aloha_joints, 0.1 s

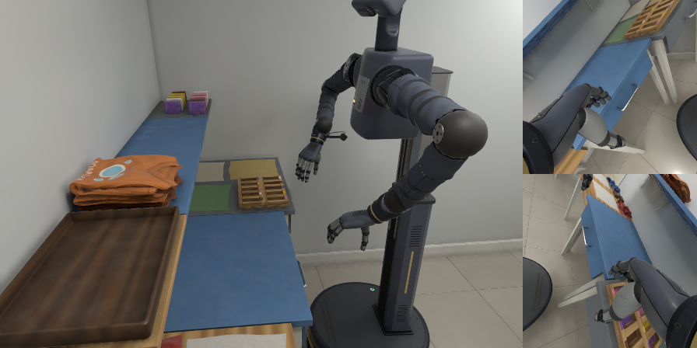R joints 17 69 -77 139 5 -40 33, 260 -146 929, 9 1 -100, 56 83 6, 80, tips 15 -1 125, 21 94 126, 4 94 125, -13 95 122, -27 92 108. L joints -35 91 -50 131 -65 -39 117, 203 297 902, 12 -6 -99, -89 44 -14, 80, tips 14 1 125, 21 -94 126, 4 -94 126, -13 -94 122, -28 -96 107. Torso joints 845. Base. Camera 468 1232 1556, 0 -91 -41, -100 1 -2
[-0.614, 1.581, -0.874, 2.293, -1.136, -0.685, 2.042, 0.83, 0.014, 0.001, 0.125, 0.021, -0.094, 0.126, 0.004, -0.094, 0.126, -0.013, -0.094, 0.122, -0.028, -0.096, 0.107, 0.305, 1.203, -1.348, 2.433, 0.092, -0.698, 0.576, 0.83, 0.015, -0.001, 0.125, 0.021, 0.094, 0.126, 0.004, 0.094, 0.125, -0.013, 0.095, 0.122, -0.027, 0.092, 0.108, 0.845, 0.000, 0.000, 0.000]

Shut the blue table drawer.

done
